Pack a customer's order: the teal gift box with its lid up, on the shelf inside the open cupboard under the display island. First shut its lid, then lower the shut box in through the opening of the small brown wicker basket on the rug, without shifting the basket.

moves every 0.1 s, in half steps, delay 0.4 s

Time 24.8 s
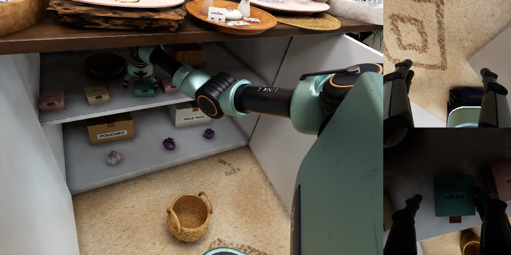C542 R464627451492591540598500521100t500442651i512558651m488558651e529582375 L420664248500600500534500594126t500575645i512426647m488426647e494613221

Rt500511501i500491501m500491501
Rt500511500i500491500m500491500
Rt500512500i500491500m500491500
R501486494502500500500t500512500
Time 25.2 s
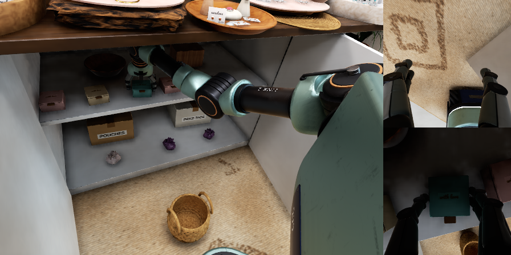C542 R464627451492591540598500521076t500455653i512548652m488548652e529582375 L420664248500600500534500594126t500575645i512426647m488426647e494613221

R503464490506500501500t500512500
R504460481510502503500
R505472473510502503500
R503490476508502501500
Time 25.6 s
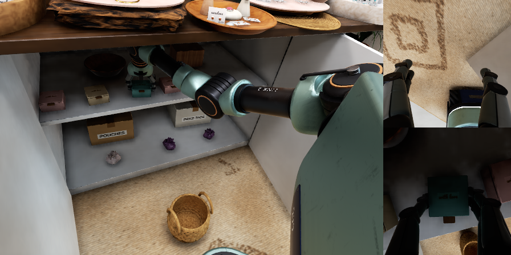C542 R464627450492591540598500521070t500458653i512546653m488546653e529582375 L420664248500600500534500594126t500575645i512426647m488426647e494613221

hold
hold
R500498500
hold
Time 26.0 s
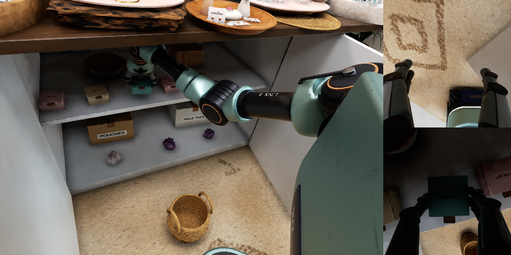C542 R465620447490589545598500520070t500459653i512546653m488546653e532587374 L420664248500600500534500594126t500575645i512426647m488426647e494613221

hold
hold
R500498500
hold
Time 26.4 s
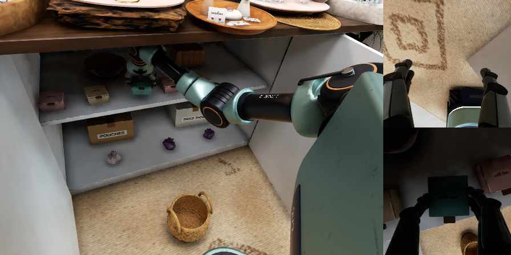C542 R465620446491588546598500520070t500459653i512546653m488546653e533588374 L420664248500600500534500594126t500575645i512426647m488426647e494613221

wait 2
R508496481508494501500
R514492458514486503500
R525496429514480503500
R533498410510478501500
R542506401502480500500
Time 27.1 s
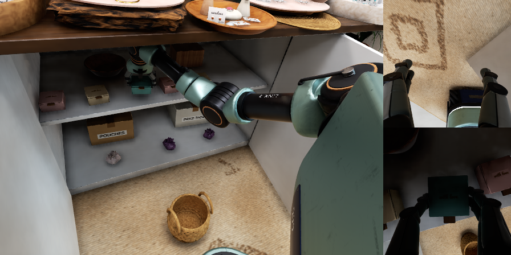C542 R465620446491588546598500520070t500459653i512546653m488546653e533588374 L420664248500600500534500594126t500575645i512426647m488426647e494613221

R544510401492482497500
R546520405483486492500
R548530405479488490500
R549540412479492488500
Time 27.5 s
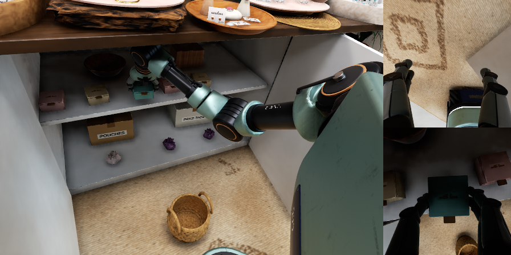C542 R469619434483583552595499532070t500459653i512546653m488546653e545599371 L420664248500600500534500594126t500575645i512426647m488426647e494613221

R552548416481494490500
R552556420485494491500
R554562422487494493500
R553564426489494493500
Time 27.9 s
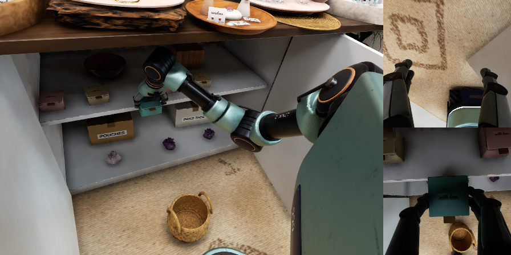C542 R478623414481588543591499542070t500459653i512546653m488546653e558605369 L420664248500600500534500594126t500575645i512426647m488426647e494613221

R551564430491496495500
R555568432492496497500
R555568434492496497500
R556568436494496497500
